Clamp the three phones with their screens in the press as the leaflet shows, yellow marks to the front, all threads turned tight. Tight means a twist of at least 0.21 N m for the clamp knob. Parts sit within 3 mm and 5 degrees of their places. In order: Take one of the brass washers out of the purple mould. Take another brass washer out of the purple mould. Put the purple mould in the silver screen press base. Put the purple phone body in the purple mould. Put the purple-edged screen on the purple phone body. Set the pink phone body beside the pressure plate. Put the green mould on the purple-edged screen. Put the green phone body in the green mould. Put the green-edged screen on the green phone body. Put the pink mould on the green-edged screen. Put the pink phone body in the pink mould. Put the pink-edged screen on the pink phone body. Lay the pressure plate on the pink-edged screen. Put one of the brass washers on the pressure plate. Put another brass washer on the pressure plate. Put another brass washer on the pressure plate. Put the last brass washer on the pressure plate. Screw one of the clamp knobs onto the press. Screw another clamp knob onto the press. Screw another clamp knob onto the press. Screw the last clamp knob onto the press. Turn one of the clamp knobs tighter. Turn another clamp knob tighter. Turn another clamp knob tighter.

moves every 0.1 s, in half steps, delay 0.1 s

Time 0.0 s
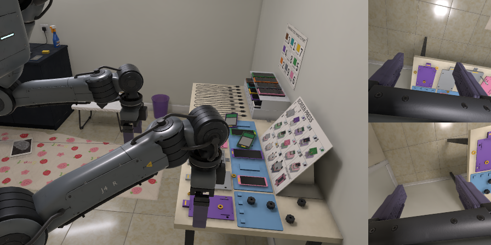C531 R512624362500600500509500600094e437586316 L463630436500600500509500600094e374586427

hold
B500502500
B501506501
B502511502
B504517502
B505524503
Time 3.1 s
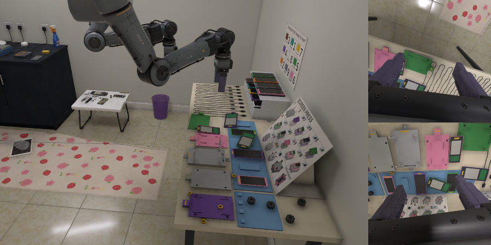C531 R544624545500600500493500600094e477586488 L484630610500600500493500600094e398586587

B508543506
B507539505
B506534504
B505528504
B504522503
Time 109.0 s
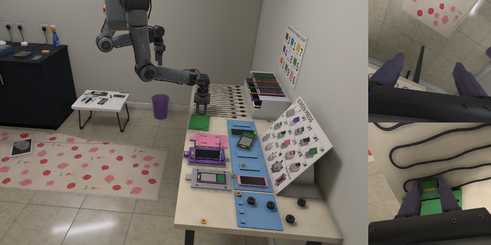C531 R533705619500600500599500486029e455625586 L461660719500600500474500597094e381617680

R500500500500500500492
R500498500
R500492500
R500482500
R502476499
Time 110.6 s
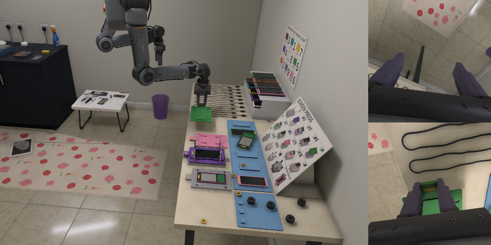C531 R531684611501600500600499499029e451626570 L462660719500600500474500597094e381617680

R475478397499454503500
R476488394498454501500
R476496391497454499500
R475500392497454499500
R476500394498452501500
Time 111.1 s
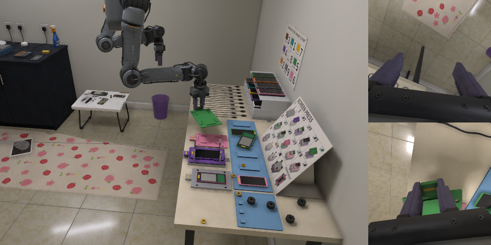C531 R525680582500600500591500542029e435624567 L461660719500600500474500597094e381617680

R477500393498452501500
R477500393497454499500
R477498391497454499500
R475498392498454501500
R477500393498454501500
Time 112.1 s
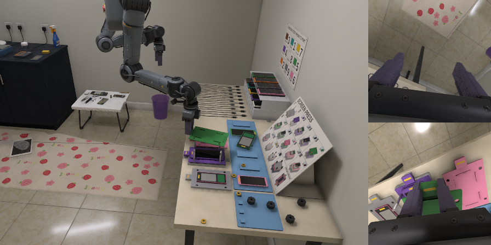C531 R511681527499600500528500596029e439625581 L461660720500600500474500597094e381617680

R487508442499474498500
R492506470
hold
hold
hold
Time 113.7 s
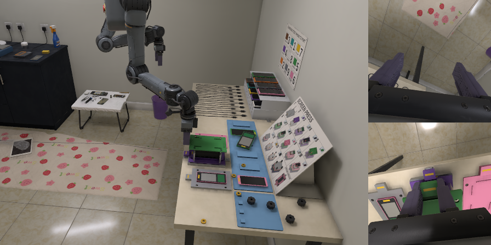C531 R509685513500600500508500600029e446626578 L461660719500600500474500597094e381617680

R500510500
R500510500
R500510500
R500510500
R500512500
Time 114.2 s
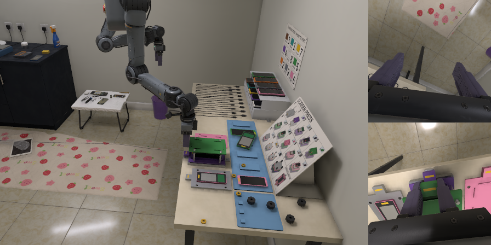C531 R509687513500600500508500600029e445626578 L461660719500600500474500597094e381617680

R500512500
R500510500
R500510500
R500508500
hold
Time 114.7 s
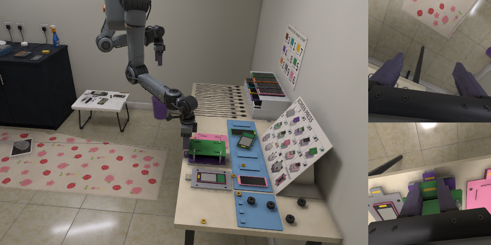C531 R509690513501600501508499600029e446626577 L461660719500600500474500597094e381617680

R500498500
hold
hold
R500500500
hold
hold
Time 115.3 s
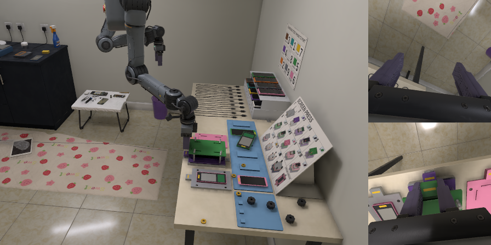C531 R509690513500600500508500600029e445626577 L461660719500600500474500597094e381617680

R498500501
R496502502500502500500
R496502500
hold
R497500499
R499500498
hold
R500500500
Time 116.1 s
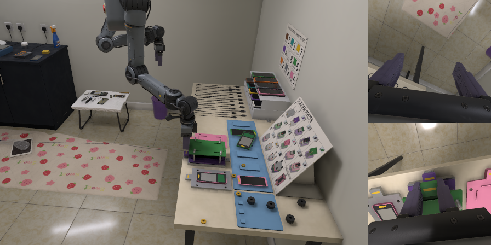C531 R509691513500600500508500600029e445626577 L461660720500600500474500597094e381617680

hold
R501500502
hold
R499498503
hold
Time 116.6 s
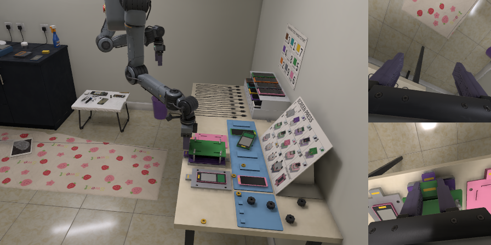C531 R509691514500600500509500600029e445626577 L461660719500600500474500597094e381617680

hold
R496500502
hold
R496500500
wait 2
R498502501
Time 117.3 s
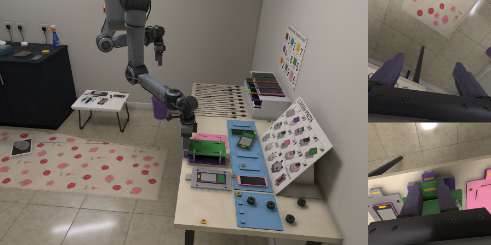C531 R509691514500600500509500600029e445626577 L462660719500600500474500597094e381617680

hold
hold
hold
R497514499
R497528499
R498528501
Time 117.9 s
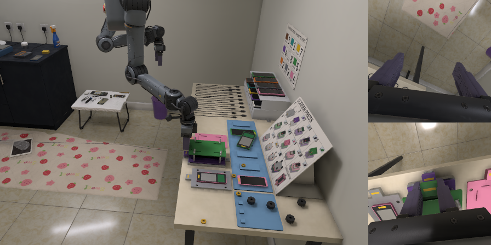C531 R509693514501600500508500600029e445626576 L461660719500600500474500597094e381617680

R498522501
R497516499
R497514499
hold
R498502501
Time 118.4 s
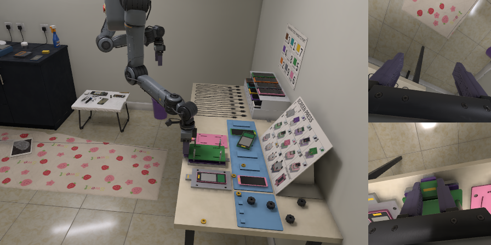C531 R509698514500600500509500600029e445626575 L462660719500600500474500597094e381617680

hold
hold
R498502501500500500515
hold
R498500501
hold
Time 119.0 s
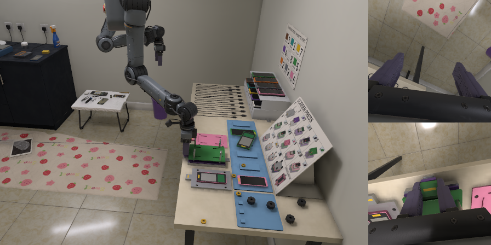C531 R509698514500600500509500600037e444626575 L461660719500600500474500597094e381617680

hold
hold
R502490499
R500474500
R500454500
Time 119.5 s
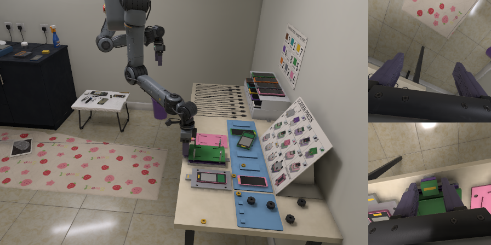C531 R508696514500600500509500600044e444626576 L461660719500600500474500597094e381617680

R500434500
R500430500
R500440500
R502462499
R502484499
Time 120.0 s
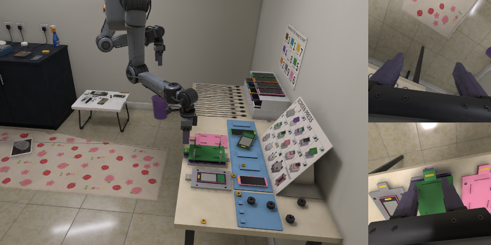C531 R509680514501600500509500600044e446626579 L461660719500600500474500597094e381617680

hold
hold
B501499500
B506492500
B515480500
R505496496 B522470500
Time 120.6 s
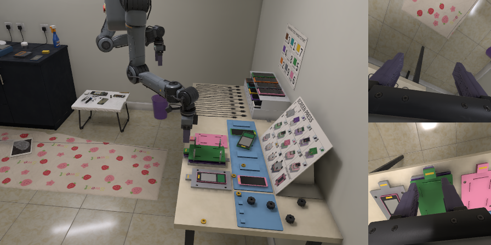C531 R510680513500600500509500600044e450626576 L463660718500600500474500597094e385617677

B524468500
B520474500
R495504504501500502500 B510487500
hold
hold
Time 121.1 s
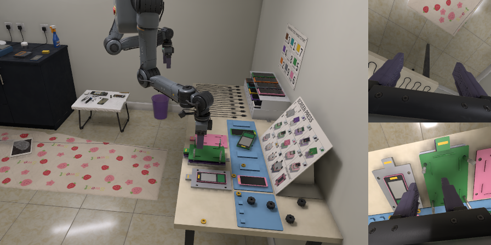C531 R524679502500600500509500600044e461626567 L477660708500600500474500597094e396617669

hold
hold
hold
hold
hold
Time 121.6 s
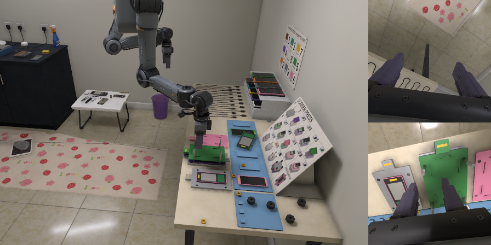C531 R522680503500600500509500600044e460626568 L475660708500600500474500597094e395617669

hold
R519500513500490500537
R543500528500476500500
R567500543500464500500
R581500552500458500500
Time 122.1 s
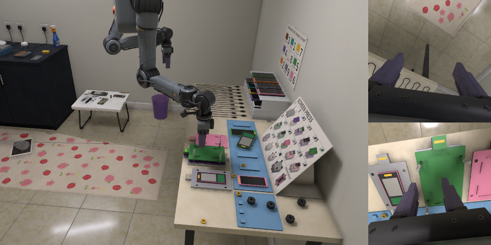C531 R529680507500600500497500600048e462626566 L476660708500600500474500597094e395617669

R589500555500454500500
R589500555500452500500
R590500557502452499500
R590500557502454499500
R590500557500454500500
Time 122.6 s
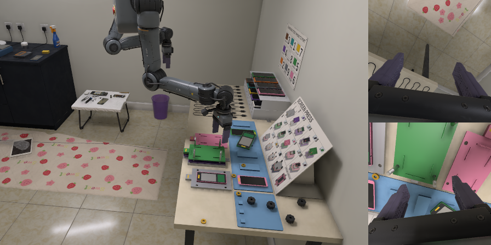C531 R553680522499600500454500589081e474625559 L476660708500600500474500597094e395617669

R587500556500452500500
R587502556502452499500
R586504554502456499500
R582510551502458499500
R574516547501460497500
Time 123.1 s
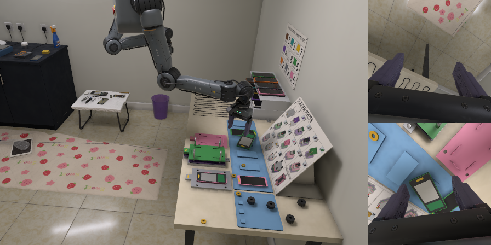C531 R577681537499600500420499560081e493621554 L476660708500600500474500597094e395617669

R552524535499472498500
R527532520500484500500
R510524506
R503508501
hold
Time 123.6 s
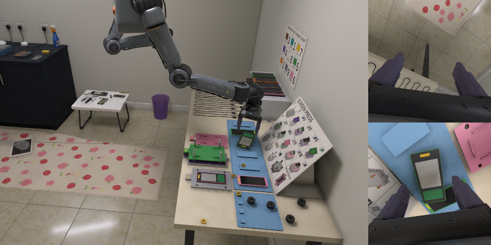C531 R587687543499600500410499544081e500617551 L476660708500600500474500597094e395617669

hold
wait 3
R498500501
hold
hold
hold
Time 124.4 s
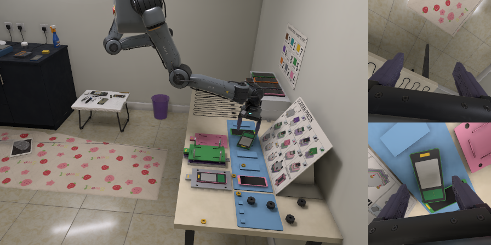C531 R587687544499600500410499545081e500617551 L476660708500600500474500597094e395617669

R504526509501500497500
R510554515503498496500
R509562514
R506554508
R504540505
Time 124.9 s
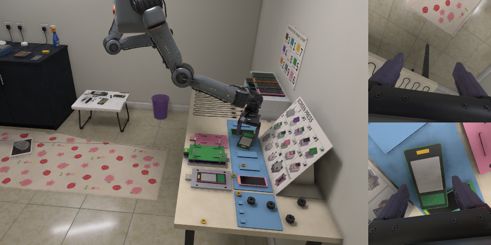C531 R589699546500600501410500544081e504615550 L476660708500600500474500597094e395617669

R501526502502500499500
R500510500
hold
hold
R500500500
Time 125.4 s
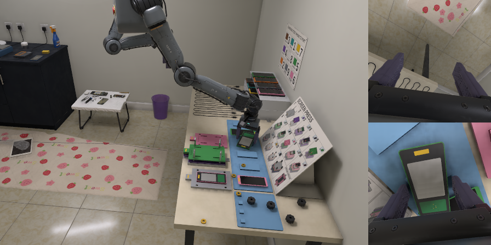C531 R588702547501600502410500544081e505614549 L476660708500600500474500597094e395617669

hold
hold
R500500500500500500478
hold
hold
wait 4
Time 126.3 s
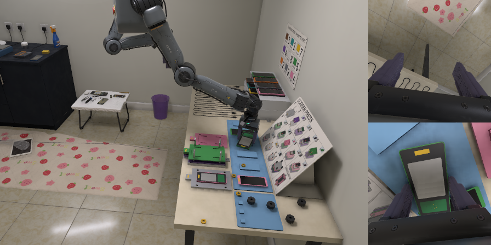C531 R588702547501600502410500544067e505614549 L476660708500600500474500597094e395617669

hold
R500492500
R500476500
R500452500
R497422499500502500500
R481414487500514500500
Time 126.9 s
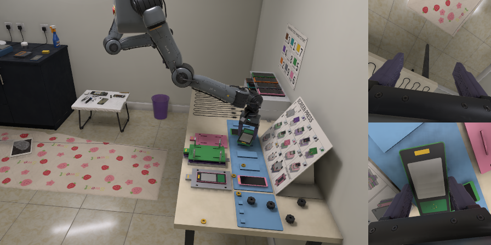C531 R588692547501600502410500544067e501617551 L476660708500600500474500597094e395617669

R451424468500532500500
R423450451499546503500
R408478442499556503500
R404494440499560503500
R403500438499560503500
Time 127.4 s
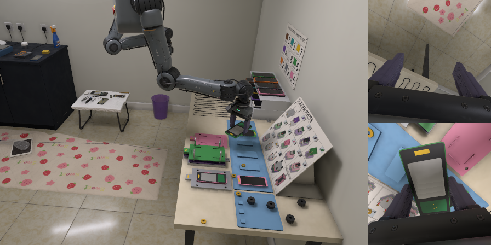C531 R568680534501600501437500578067e482624558 L476660708500600500474500597094e395617669

R403502438498560501500
R403502438498562501500
R404504440501560502500
R406506439501558502500
R419520448499550503500
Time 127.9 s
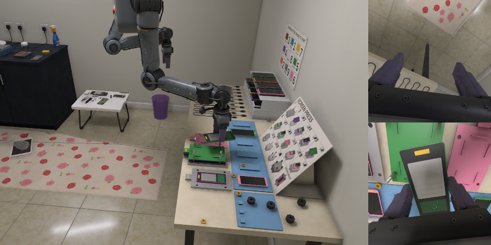C531 R542681517501600500490500599067e464626564 L476660708500600500474500597094e395617669

R442542463498536501500
R468554480498522501500
R488556493
R499540498
R502518499
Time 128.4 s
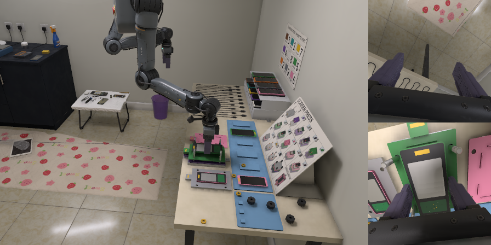C531 R533693512500600499509501600067e459626562 L476660708500600500474500597094e395617669

hold
hold
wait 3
R503498501
hold
hold
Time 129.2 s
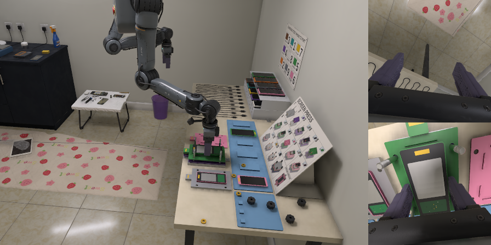C531 R534694512500600499508501600067e460626562 L476660708500600500474500597094e395617669

hold
R499506498
R497514499
R497516499
R500512500
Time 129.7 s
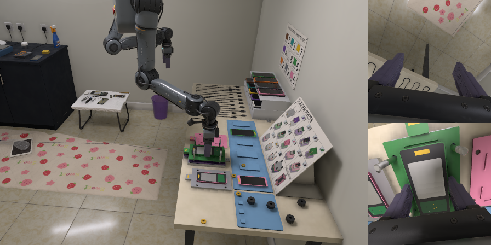C531 R533696512500600499508501600067e460626562 L476660708500600500474500597094e395617669

R500506500
hold
hold
R500500500500500500500
hold
hold
hold
R500500500500500500512
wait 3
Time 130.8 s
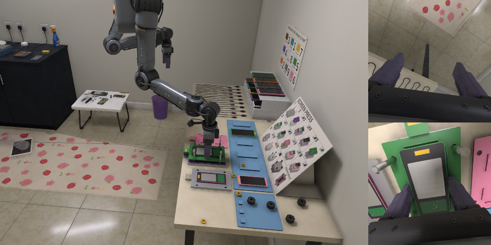C531 R533696511500600499508501600067e460626561 L476660708500600500474500597094e395617669

hold
hold
hold
R500490500
R500474500
R501454502
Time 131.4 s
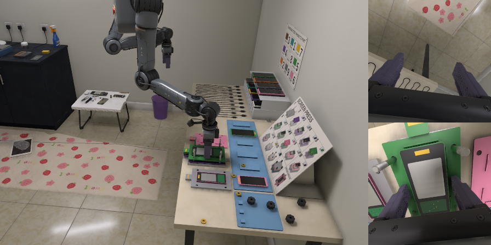C531 R533695511500600499508501600079e459626562 L476660708500600500474500597094e395617669

R501436502502500499500
R500436500
R500450500
R500470500
hold
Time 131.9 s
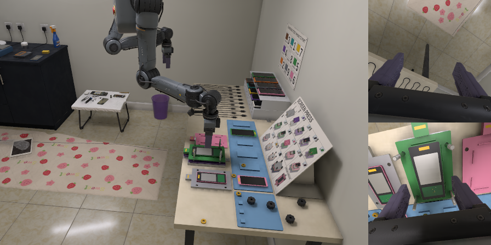C531 R533680512500600500508500600079e461626566 L476660708500600500474500597094e395617669

hold
hold
R516500515500476500500
R534500533500448500500
R552500548500422500500
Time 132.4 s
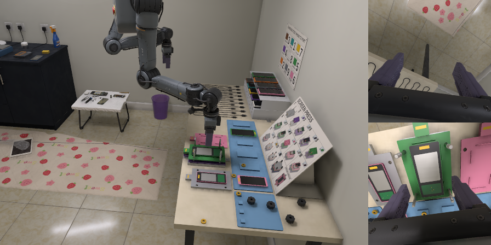C531 R536680514500600500495500600079e462626565 L475660708500600500474500597094e395617669

R561500557500404500500
R567500561500398500500
R569500564500396500500
R569500565500396500500
R568500563500396500500
